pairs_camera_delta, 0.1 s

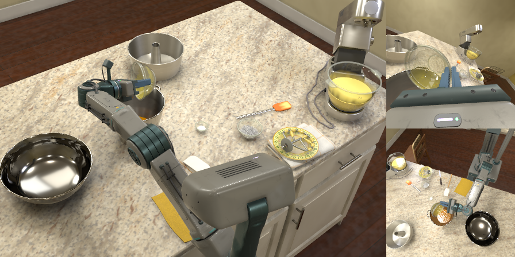R -161 -159 1653, 73 -25 64, 68 11 -73, 5. Camera 1312, 5 -73 -68

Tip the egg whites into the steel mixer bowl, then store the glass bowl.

position x=+7 y=+2 z=+4 rotation rx=-3.8 ry=-6.6 rz=+6.5 grip=-5
